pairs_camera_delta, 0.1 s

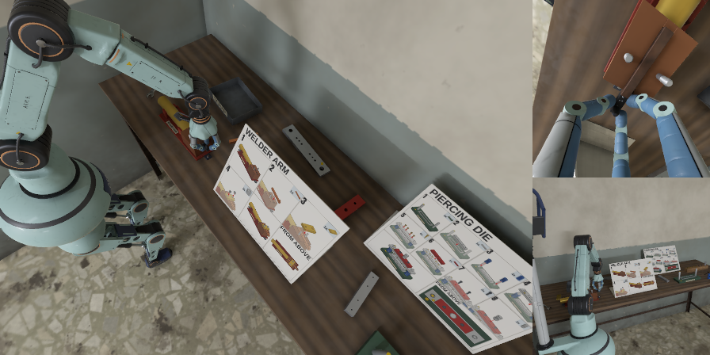R -215 -117 1021, -7 48 88, 76 -54 35, 18, tips 0 -18 147, 14 8 147, -14 8 147. Base. Camera 930, 6 -48 -88

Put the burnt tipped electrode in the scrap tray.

position x=+0 y=+0 z=+0 grip=-6 thumb thumb_x=+0 thumb_y=+5 thumb_z=-3 index index_x=-5 index_y=-4 index_z=-4 middle middle_x=+6 middle_y=-4 middle_z=-4 | base forward=+0 left=+0 turn_left=+0.0
